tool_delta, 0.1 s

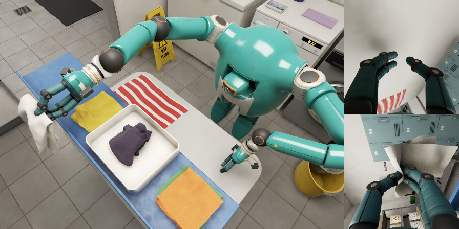R -326 472 313, -69 11 -72, 8 99 8, 0, tips 0 -6 145, 12 4 147, -12 5 147. L 254 924 329, -43 88 -20, -56 -44 -70, 18, tips 0 18 146, 12 -17 146, -12 -17 146. Base. Camera 1809, 2 83 55, 100 -2 0

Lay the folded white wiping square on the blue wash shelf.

R499512501497500500500t500531479i500474485m500475485 L500500500500500500499t500500500i500500500m500499500 B500500500
